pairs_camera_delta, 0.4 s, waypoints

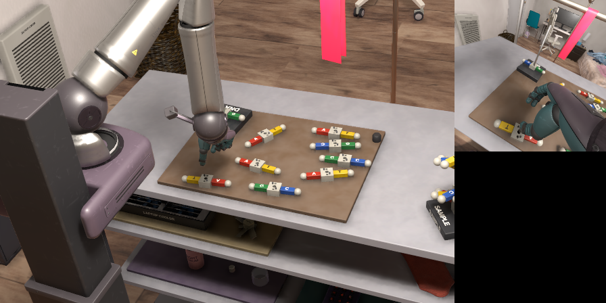R -52 7 1805, -17 71 68, 32 -61 72, 41, tips 15 19 124, 23 75 126, 6 75 125, -10 40 66, -21 39 59. Base. Camera 1176, -12 -79 -60

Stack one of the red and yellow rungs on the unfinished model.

position x=-6 y=+31 z=-12 rotation rx=-0.4 ry=-0.7 rz=-0.3 thumb thumb_x=+0 thumb_y=+0 thumb_z=+0 index index_x=+0 index_y=+1 index_z=+0 middle middle_x=+0 middle_y=+0 middle_z=+0 ring ring_x=+0 ring_y=+0 ring_z=+0 little little_x=+0 little_y=+0 little_z=-2 | base forward=+0 left=-1 turn_left=+0.0
